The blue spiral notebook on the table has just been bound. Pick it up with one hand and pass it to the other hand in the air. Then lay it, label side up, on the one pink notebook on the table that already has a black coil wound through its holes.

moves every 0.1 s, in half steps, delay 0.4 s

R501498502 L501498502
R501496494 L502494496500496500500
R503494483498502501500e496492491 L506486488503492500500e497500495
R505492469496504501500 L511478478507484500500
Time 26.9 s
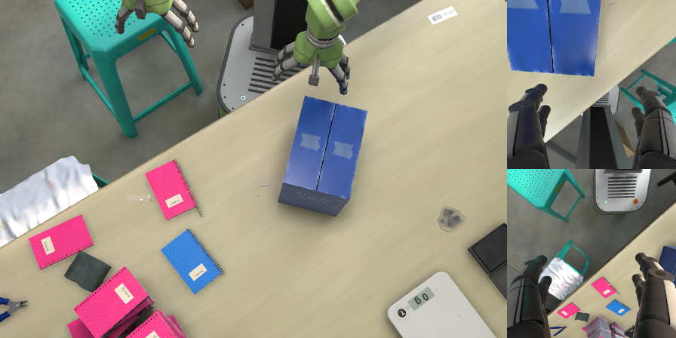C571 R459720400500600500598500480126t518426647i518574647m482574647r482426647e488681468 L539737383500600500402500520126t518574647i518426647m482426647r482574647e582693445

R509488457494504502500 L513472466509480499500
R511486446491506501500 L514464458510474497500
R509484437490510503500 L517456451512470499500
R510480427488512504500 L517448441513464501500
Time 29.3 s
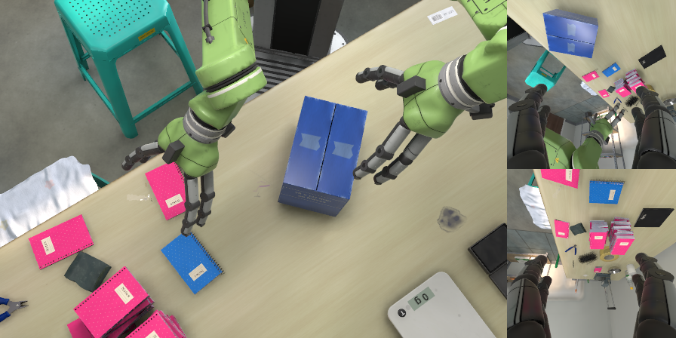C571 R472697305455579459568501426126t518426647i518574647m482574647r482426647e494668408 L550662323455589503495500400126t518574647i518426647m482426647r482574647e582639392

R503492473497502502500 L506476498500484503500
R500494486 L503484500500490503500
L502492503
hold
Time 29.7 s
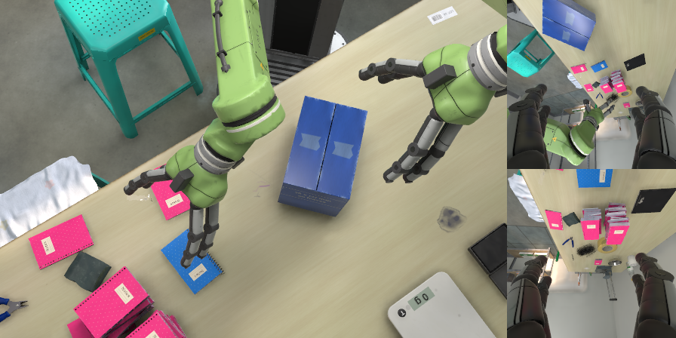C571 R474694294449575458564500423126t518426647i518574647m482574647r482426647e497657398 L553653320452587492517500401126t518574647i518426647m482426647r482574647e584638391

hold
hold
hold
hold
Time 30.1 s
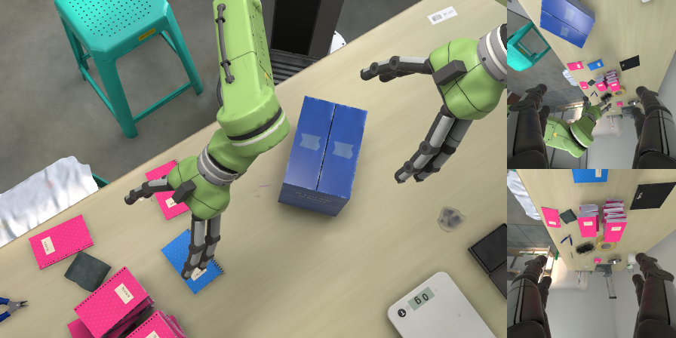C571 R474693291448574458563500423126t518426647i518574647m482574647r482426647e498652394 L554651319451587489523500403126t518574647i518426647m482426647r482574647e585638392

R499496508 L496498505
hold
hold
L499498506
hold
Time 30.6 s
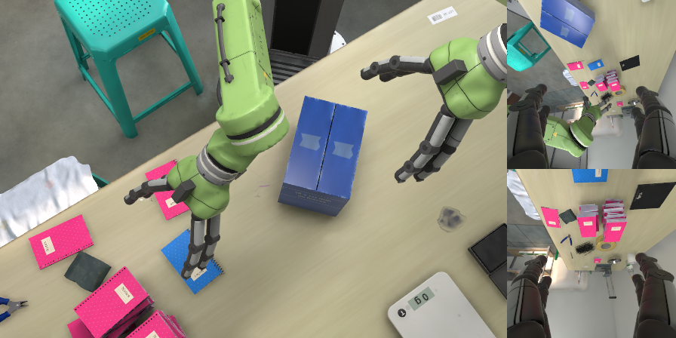C571 R474693291448574458563500423126t518426647i518574647m482574647r482426647e498653395 L554651319451587489523500403126t518574647i518426647m482426647r482574647e585638392

hold
R498502504 L500500503
R498508504e499500498 L500508503e499508496
R496518505e499510498 L498518504e498520494
R499528506e500520497 L498528504e498530494
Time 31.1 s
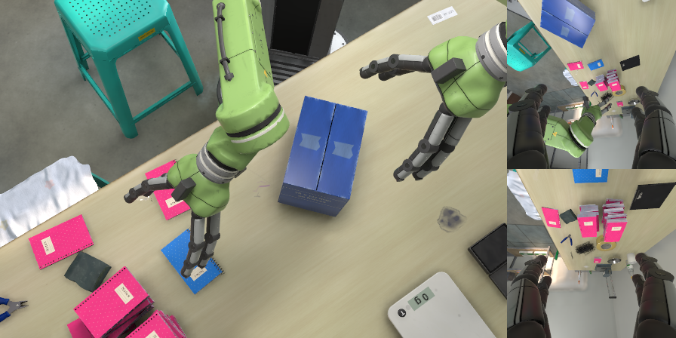C571 R474693291448574458563500423126t518426647i518574647m482574647r482426647e498653395 L554651319451587489523500403126t518574647i518426647m482426647r482574647e585638392

R498534504e500526497 L498534504e499534496
R500540503e500530497 L500540503e500538497
R498540504e499532496 L500540503e499540496
R499536506e500532497 L498536504e499540496
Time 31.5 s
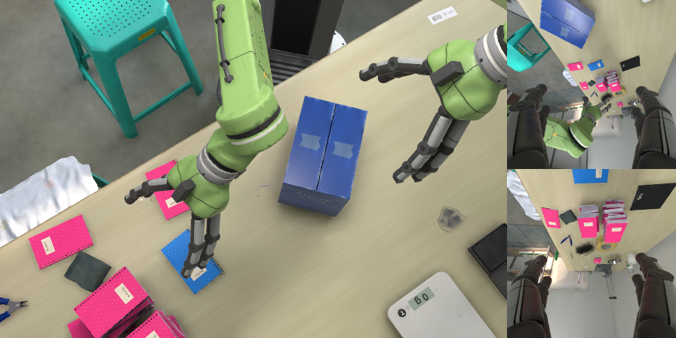C571 R474696291448574458563500423126t518426647i518574647m482574647r482426647e498656395 L554653319451587489523500403126t518574647i518426647m482426647r482574647e585641392

R499530506e500528497 L499530506e498536494
R498530504e499526496 L499530506e499532496
R498532504e499528496 L498532504e499532496
R498534504e499530496 L500534503e499534496
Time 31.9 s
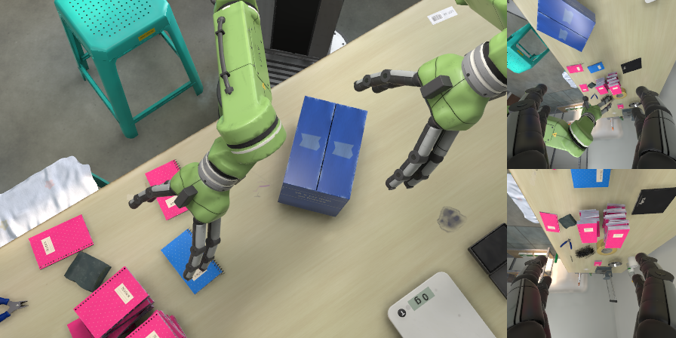C571 R474704291448574458563500423126t518426647i518574647m482574647r482426647e498662395 L554661319451587489523500403126t518574647i518426647m482426647r482574647e585647392

R500534503e500530497 L500534503e499536496
R500530503e499530496 L500532503e499534496
R499532506e500532497 L498532504e499536496
R499530506e500530497 L498530504e499534496
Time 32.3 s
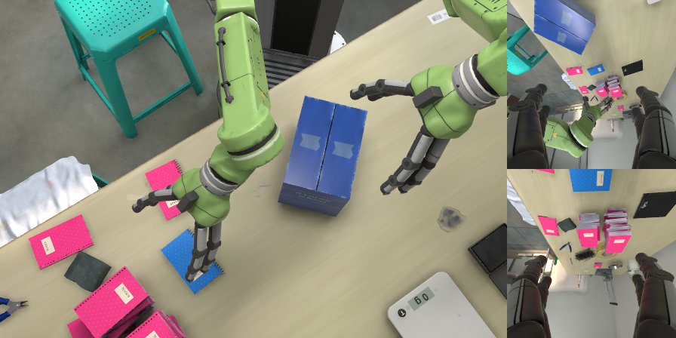C571 R474710291448574458563500423126t518426647i518574647m482574647r482426647e498668395 L554668319451587489523500403126t518574647i518426647m482426647r482574647e585654393

R498534504e500528497 L498534504e499536496
R498532504e499528496 L498532504e499534496
R498532504e499528496 L500532503e499534496
R500530503e500528497 L500530503e499532496
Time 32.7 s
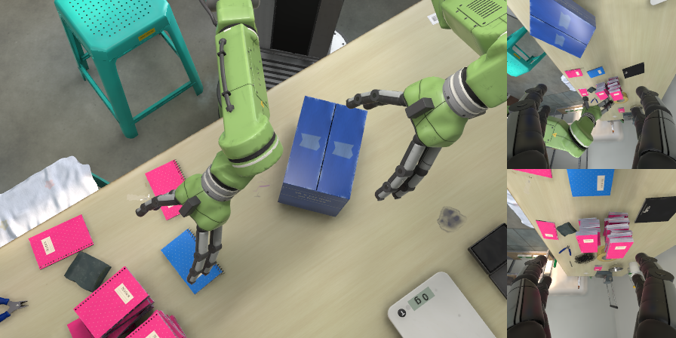C571 R474719291448574458563500423126t518426647i518574647m482574647r482426647e498678395 L554676319451587489523500403126t518574647i518426647m482426647r482574647e585663392

R500534503e500530497 L500534503e499536496
R499532506e499532496 L500532503e498536494
R499532506e500530497 L500532503e499534496
R498530504e500528497 L498530504e499532496
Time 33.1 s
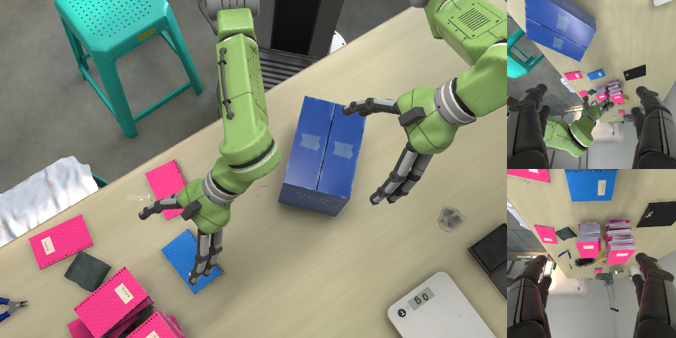C571 R474725291448574458563500423126t518426647i518574647m482574647r482426647e498683395 L554682319451587489523500403126t518574647i518426647m482426647r482574647e585669392

R498530504e499526496 L499530506e499534496
R498530504e499526496 L498530504e499532496
R500530503e500526497 L500530503e499532496
R500530503e500528497 L500530503e499532496
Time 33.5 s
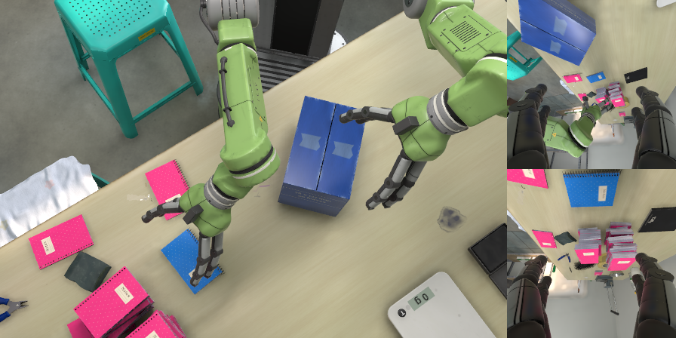C571 R474733291448574458563500423126t518426647i518574647m482574647r482426647e498692395 L554690319451587489523500403126t518574647i518426647m482426647r482574647e585677392

R500532503e500530497 L500532503e499534496
R498534504e500530497 L498534504e498536497
R499532506e500530497 L498532504e499534496
R498530504e500528497 L500532503e499534496
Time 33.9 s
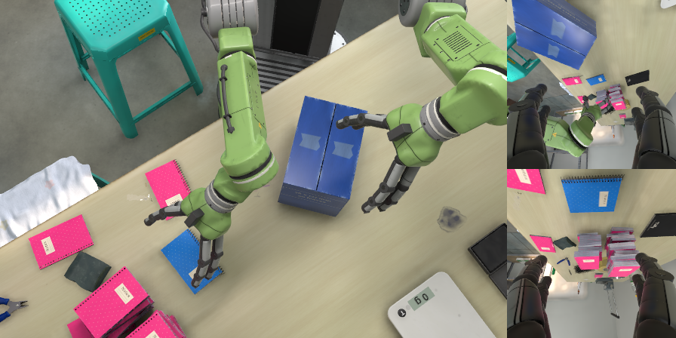C571 R474739291448574458563500423126t518426647i518574647m482574647r482426647e498696395 L554696319451587489523500403126t518574647i518426647m482426647r482574647e585682392

R500530503e500528497 L500532503e499534496
R500532503e500528497 L500532503e499534496
R500530503e500528497 L500530503e499532496
R498530504e500530497 L500532503e499534496
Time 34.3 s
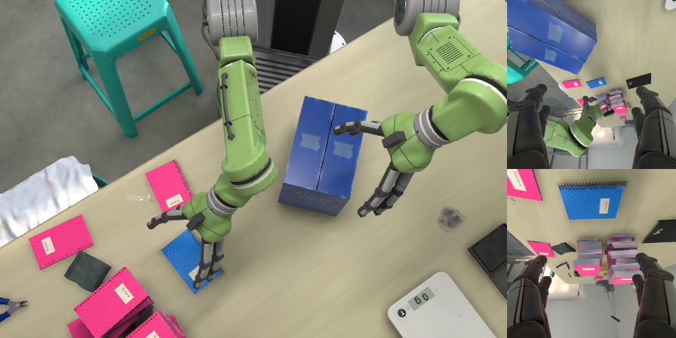C571 R474746291448574458563500423126t518426647i518574647m482574647r482426647e498704395 L554703319451587489523500403126t518574647i518426647m482426647r482574647e585690392

R498532504e499530498 L498532504e499534496
R498530504e500528497 L498530504e498532497
R498530504e500528497 L498530504e500532497
R501530504e500528497 L500530503e499532496
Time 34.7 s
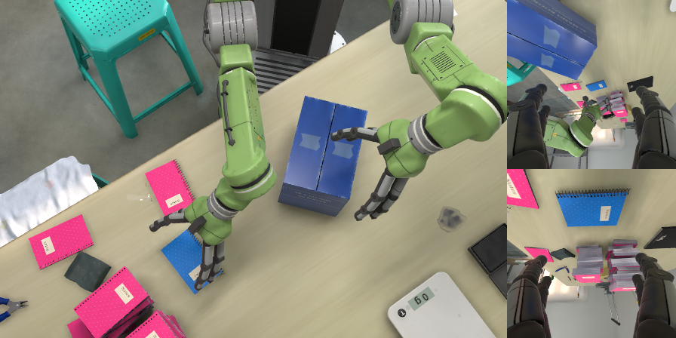C571 R474752291448574458563500423126t518426647i518574647m482574647r482426647e498710395 L554710319451587489523500403126t518574647i518426647m482426647r482574647e585696392

R501530504e499528496 L500528503e501532494
R500524503e500526497 L500526503e499528496
R498518504e499524496 L500520503e499524496
R498510504e499516496 L500510503e501514494
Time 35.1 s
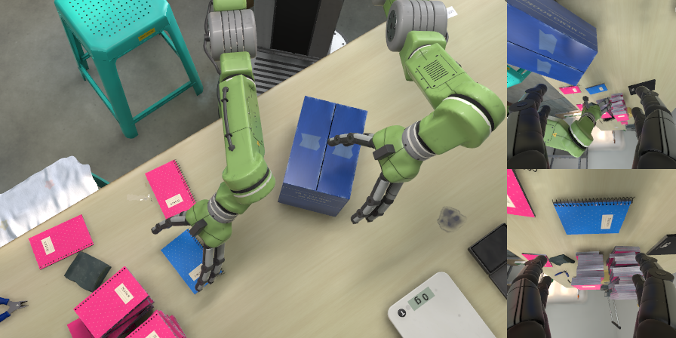C571 R474759291448574458563500423126t518426647i518574647m482574647r482426647e498717395 L554716319451587489523500403126t518574647i518426647m482426647r482574647e585703392

hold
hold
R500498503e499494496 Le499502496
Re499496496
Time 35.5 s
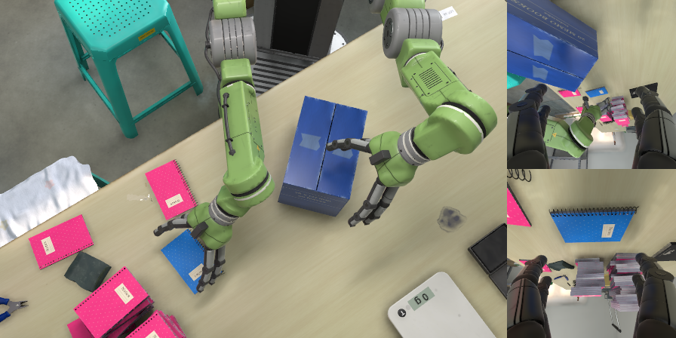C571 R474765291448574458563500423126t518426647i518574647m482574647r482426647e498723395 L554722319451587489523500403126t518574647i518426647m482426647r482574647e585709392

hold
R498504504
R500516503
R501532504
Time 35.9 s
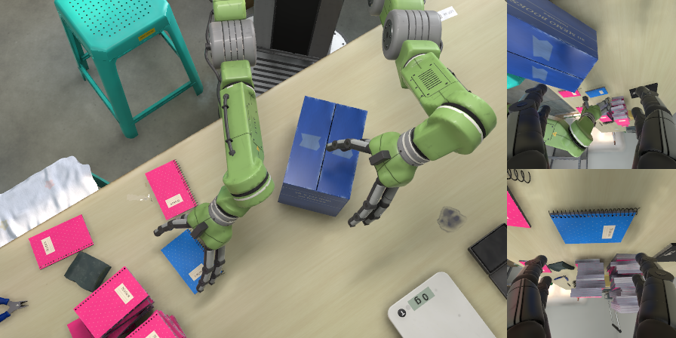C571 R474765291448574458563500423126t518426647i518574647m482574647r482426647e498725395 L554722319451587489523500403126t518574647i518426647m482426647r482574647e585709392

R500542503
R500546503
R500540503
R501530504
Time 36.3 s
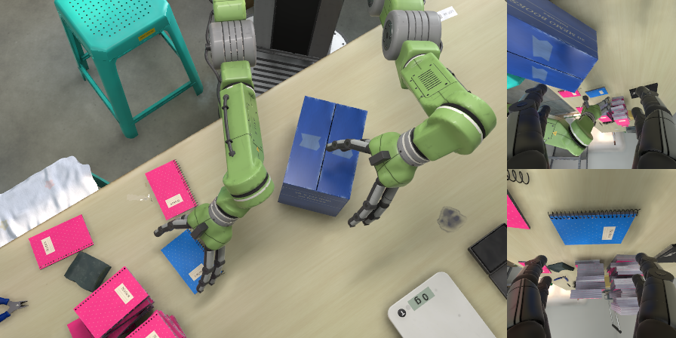C571 R474767291448574458563500423126t518426647i518574647m482574647r482426647e498725395 L554722319451587489523500403126t518574647i518426647m482426647r482574647e585710392

R501520504
R500512503
hold
hold
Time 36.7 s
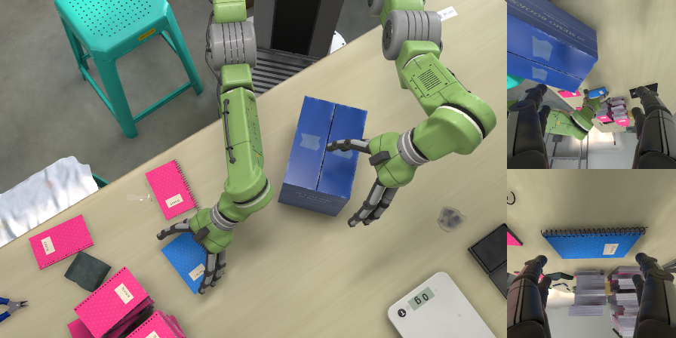C571 R474775291448574458563500422126t518426647i518574647m482574647r482426647e498726395 L554723319451587489523500403126t518574647i518426647m482426647r482574647e585710392

hold
hold
R499500506t500502500i500498500m500498500r500502500
R499504506t500508500i500492500m500492500r500508500
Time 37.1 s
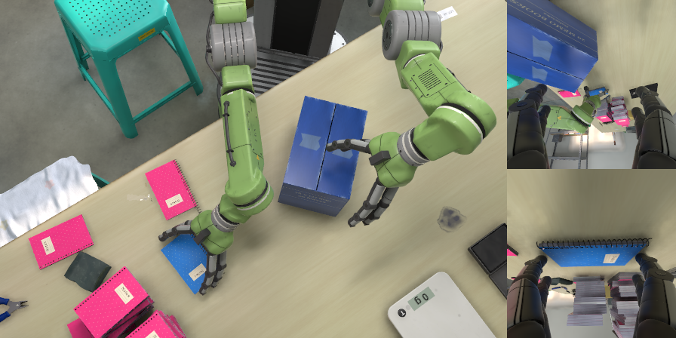C571 R474779291448574458563500423126t518426647i518574647m482574647r482426647e498726395 L554723319451587489523500403126t518574647i518426647m482426647r482574647e585710392

R498504504t500512500i500488500m500488500r500512500
Rt500511500i500489500m500489500r500511500
Rt500498500i500501500m500489499r500511499
Rm500489499r500511499
Rt500497501m500489500r500511500 Lt500507496i500493496m500494497r500506497
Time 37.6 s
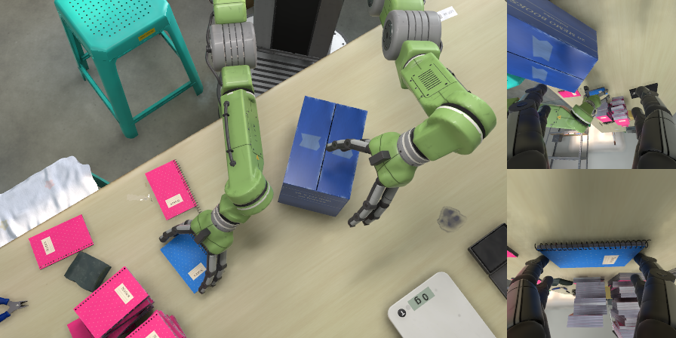C571 R474779291448574458563500423123t518431646i518569646m482566647r482434647e498726395 L554722319451587489523500403126t518574647i518426647m482426647r482574647e585710392

Rm500488500r500512500 Lt500519489i500484492
Rm500487500r500513500 Lt500522486
Rt500510501i500489502m500493500r500507500 Li500485491m500497499r500503499
Rt500522502i500472504m500482498r500518498 Lt500509494i500486490
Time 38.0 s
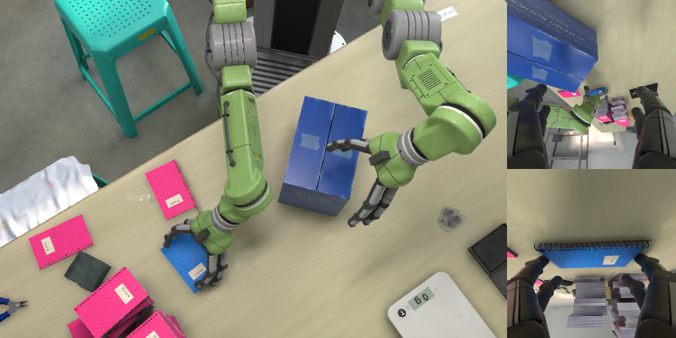C571 R474780291448574458563500423126t518429646i518571646m482554646r482446646e498726395 L554723319451587489523500403126t518574647i518426647m482426647r482574647e585710392

Rt500532501i500457502m500471494r500529494 Lt500504497i500487490
Rt500532501i500455501m500470493r500530493
Rt501530500i500457498m500477494r500523494 Li500494495
Rt501529498i500460496m500487497r500513497
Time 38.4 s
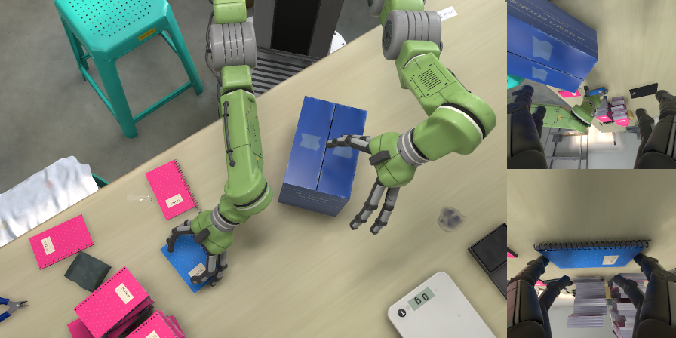C571 R474779291448574457563500423123t518431647i518570646m482542646r482458646e498726395 L554722319451587489523500403126t518596633i518409638m482420644r482580644e585710392

Rt501530498i500459495m500494499r500506499
hold
hold
Rt501528499i500459497m500501501r500499501
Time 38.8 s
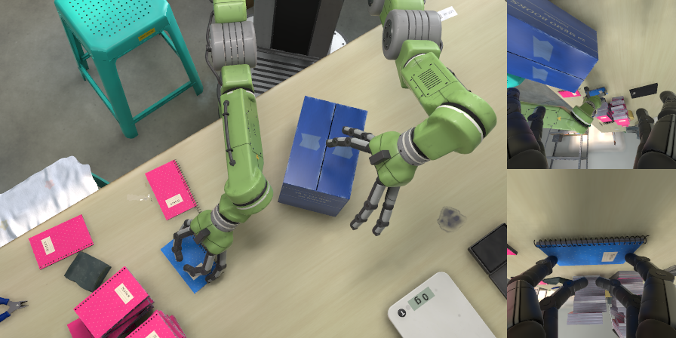C571 R474778291448574457563499423100t518442647i518558648m482511640r482489640e498726395 L554722320451587489523500403126t518599631i518397629m482419644r482581644e585710392

Rt501526499i500461497m500503501r500497501
Rt500525499i500462497
Ri500463498m500504501r500496501
Rt500524500i500464498 L500500500
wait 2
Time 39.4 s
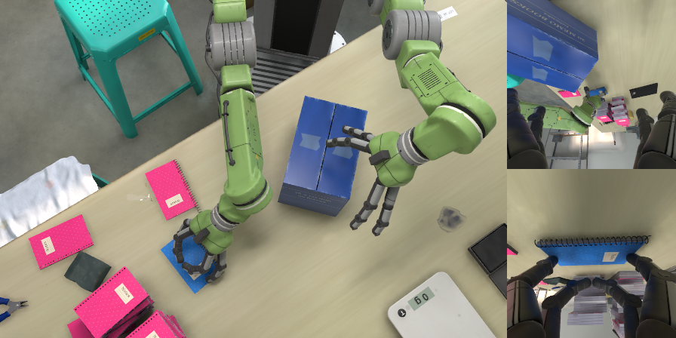C571 R474778291448574457563499423101t518443646i518560647m482508640r482491640e498726395 L554722320451587489523500403126t518599631i518396628m482419644r482581644e585710392

Rt501525500i500462498m500499500r500501500
hold
R500500507t501526499i500461497m500498499r500502499 L495496503
R500486507 L487494506500502500500
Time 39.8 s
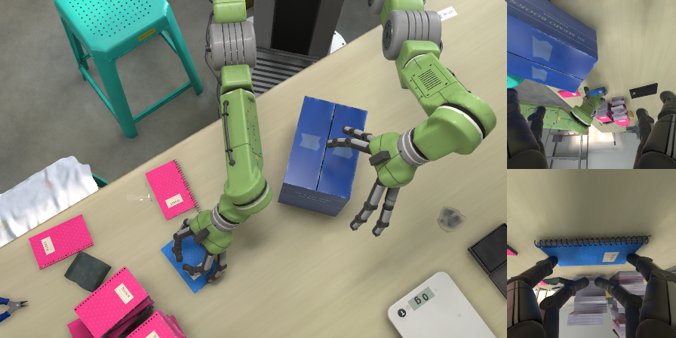C571 R474779291448574457563499423101t518443646i518560647m482512641r482488641e498726395 L554723319451587489523500403126t518599631i518396628m482419644r482581644e585710392

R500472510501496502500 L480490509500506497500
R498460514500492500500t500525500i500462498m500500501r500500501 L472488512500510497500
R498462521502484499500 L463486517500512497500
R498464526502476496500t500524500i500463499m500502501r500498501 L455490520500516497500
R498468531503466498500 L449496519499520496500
